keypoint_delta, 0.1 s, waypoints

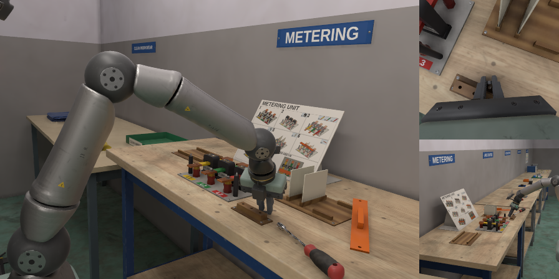R 170 365 842, 20 89 40, 89 0 -46, 12. Base. Camera 385, 1 21 98, 100 -4 0

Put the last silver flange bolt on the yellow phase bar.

R499485500511500495489500506 B500500500
